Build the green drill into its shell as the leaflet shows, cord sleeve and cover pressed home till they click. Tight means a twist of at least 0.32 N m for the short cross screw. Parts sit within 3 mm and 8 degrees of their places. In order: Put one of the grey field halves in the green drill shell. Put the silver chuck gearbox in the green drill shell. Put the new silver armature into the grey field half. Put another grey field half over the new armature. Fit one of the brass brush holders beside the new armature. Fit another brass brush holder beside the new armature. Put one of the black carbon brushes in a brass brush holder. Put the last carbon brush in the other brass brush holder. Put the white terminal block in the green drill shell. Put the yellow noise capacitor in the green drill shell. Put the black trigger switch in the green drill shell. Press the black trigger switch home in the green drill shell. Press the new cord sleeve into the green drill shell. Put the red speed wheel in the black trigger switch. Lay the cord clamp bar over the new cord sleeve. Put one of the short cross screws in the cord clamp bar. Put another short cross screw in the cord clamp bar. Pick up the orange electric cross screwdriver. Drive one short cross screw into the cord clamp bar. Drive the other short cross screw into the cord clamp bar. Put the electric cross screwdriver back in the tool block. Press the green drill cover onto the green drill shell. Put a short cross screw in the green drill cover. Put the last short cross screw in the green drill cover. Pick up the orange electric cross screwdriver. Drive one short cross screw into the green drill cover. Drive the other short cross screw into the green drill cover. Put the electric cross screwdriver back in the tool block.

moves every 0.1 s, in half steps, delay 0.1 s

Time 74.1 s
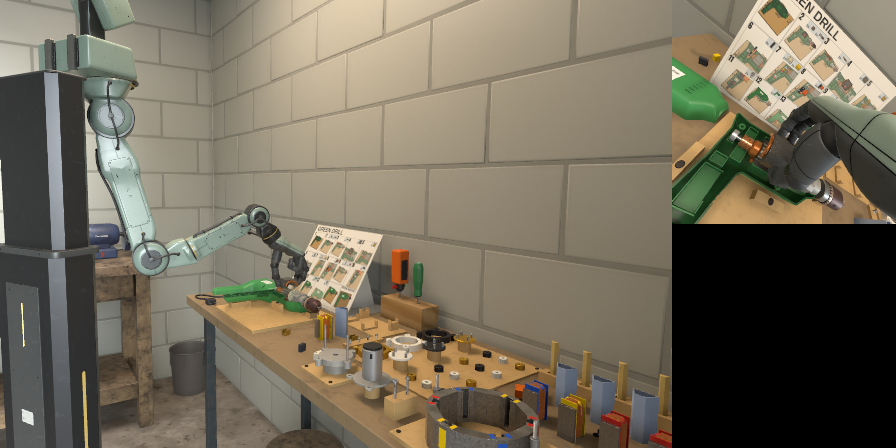C505 R459584646501600499584500555052t519519648i531590650m508590649r487552568e362555591

hold
hold
hold
hold
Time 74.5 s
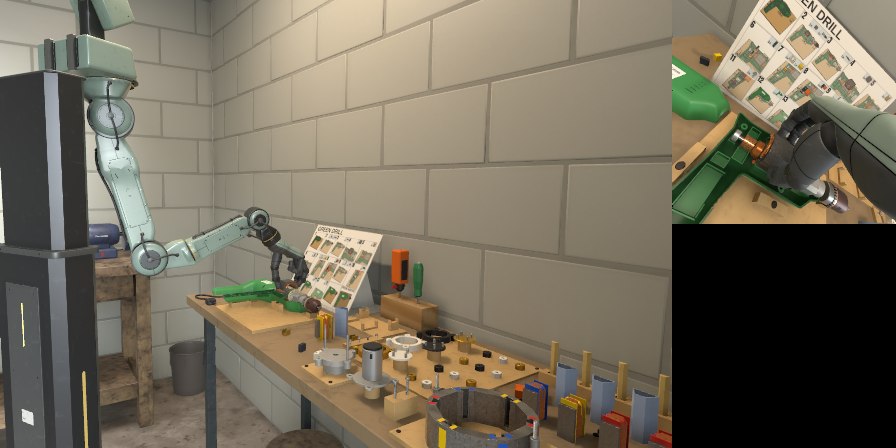C505 R459585646501600500583499555052t519519648i531590650m508590649r487552568e362555591

hold
hold
R500500500501500496500
R500504500499500494500
R498506500498500491500
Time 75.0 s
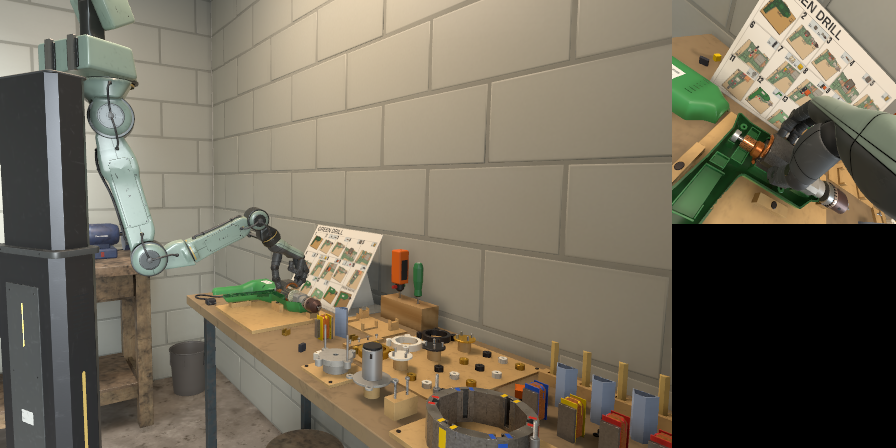C505 R459585646503600501583498555052t519519648i531590650m508590649r487552568e361555590

R498504500498500491500
R498506500
R500508500500500498500
R500506500
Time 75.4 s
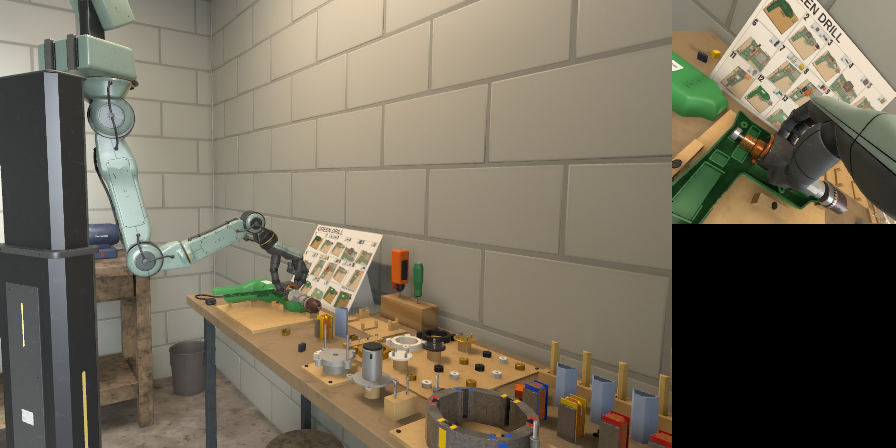C505 R459587646507600499583494555052t519519648i531590650m508590649r487552568e358556590

R500504500
R498502500
R496500501
R494498501
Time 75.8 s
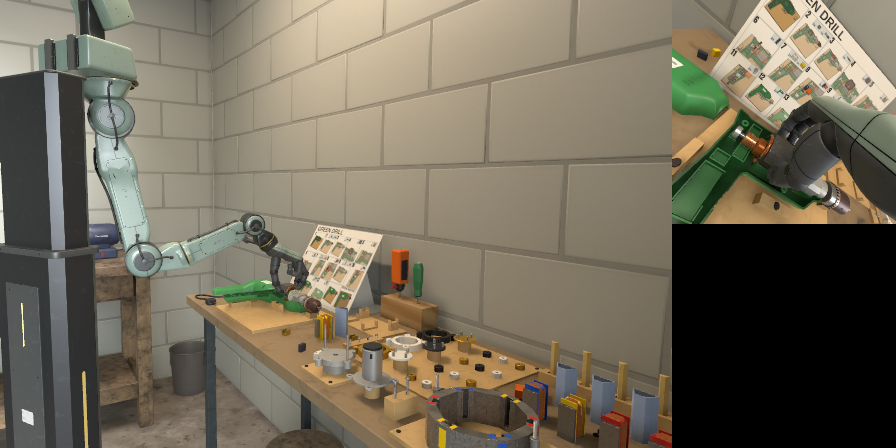C505 R459588646508600500583494555052t519519648i531590650m508590649r487552568e358556589

R496498501
R498500500501500504500
R500502500502500509500
R502504498502500509500i498486497m500487496
